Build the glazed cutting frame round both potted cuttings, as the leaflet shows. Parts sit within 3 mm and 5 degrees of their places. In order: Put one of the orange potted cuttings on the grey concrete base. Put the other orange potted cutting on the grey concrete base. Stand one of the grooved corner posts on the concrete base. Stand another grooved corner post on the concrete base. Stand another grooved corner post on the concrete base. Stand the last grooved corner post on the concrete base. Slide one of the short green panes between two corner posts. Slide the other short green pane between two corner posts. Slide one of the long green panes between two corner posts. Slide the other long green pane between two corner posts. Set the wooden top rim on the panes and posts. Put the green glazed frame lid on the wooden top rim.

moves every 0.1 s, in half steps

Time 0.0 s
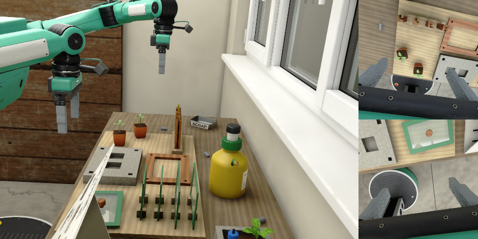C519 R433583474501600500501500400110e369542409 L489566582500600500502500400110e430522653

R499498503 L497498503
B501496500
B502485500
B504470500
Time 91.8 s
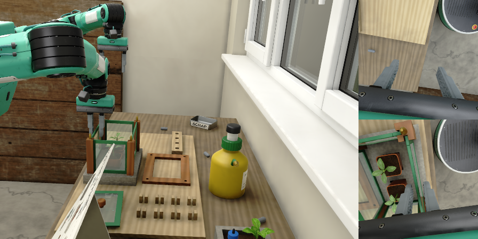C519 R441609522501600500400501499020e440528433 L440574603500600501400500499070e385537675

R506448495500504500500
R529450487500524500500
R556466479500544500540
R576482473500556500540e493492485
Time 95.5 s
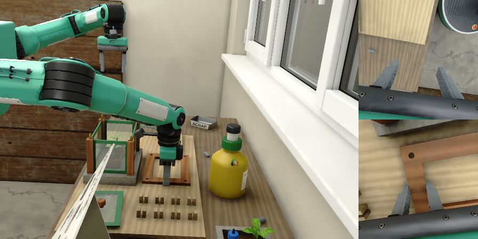C519 R499637503500600500500500600028e444547436 L440574603500600501400500499070e385537675

hold
R498494498
R498472498
R500444498
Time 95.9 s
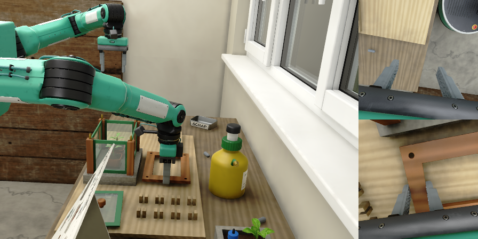C519 R499633503500600499500501600028e444546436 L440574603500600501400500499070e385537675

R500414498
R498396498e491444495
R498386498
R498386500
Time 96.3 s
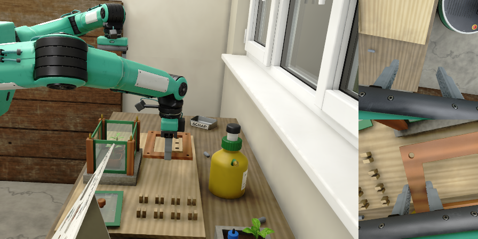C519 R499612503501600499500501600028e442534434 L440574603500600501400500499070e385537675

R496388498
R488394497
R453424494
R415458492
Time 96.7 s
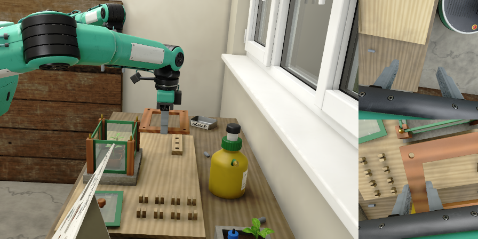C519 R493594503501600499500501600028e438523430 L440574603500600500400500499070e385537675

R393482490
R388490489e471472453
R389494491e472474458
R391496490e474480464
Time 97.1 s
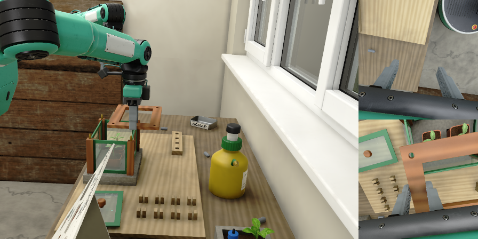C519 R470592501501600499500501600028e432517420 L440574603500600501400500499070e385537675

R403504491e479488468
R421510493
R451520495
R478524498
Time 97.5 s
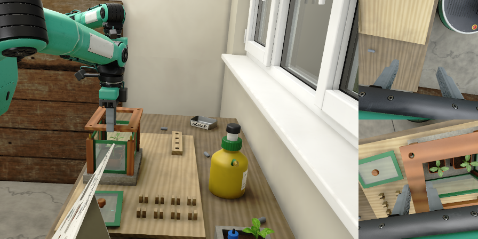C519 R456595500501600499500501600028e428515415 L440574603500600501400500499070e385537675

R492518499
hold
hold
hold
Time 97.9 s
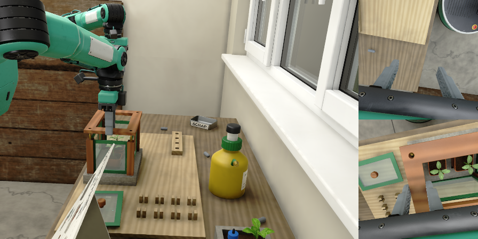C519 R456596500500600499500501600028e429516415 L440574603500600501400500499070e385537675

R498500498
hold
R498504500
R498508500502498498500
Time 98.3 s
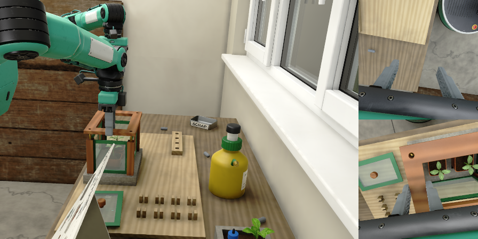C519 R456597500501600499500501600028e429516415 L440574603500600501400500499070e385537675

R498510498
R498510498
R498510498
R498510498
